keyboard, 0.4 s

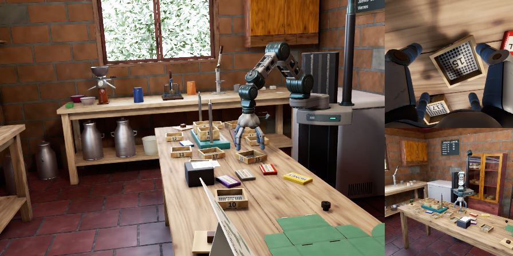R 261 487 1701, 0 100 1, -72 1 -69, 145, tips 0 -82 158, 82 0 158, 0 82 158, -82 0 158. Base. Camera 567, -1 22 97, 100 5 0

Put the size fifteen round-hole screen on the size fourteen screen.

> d4 f20 s22 q1 x1
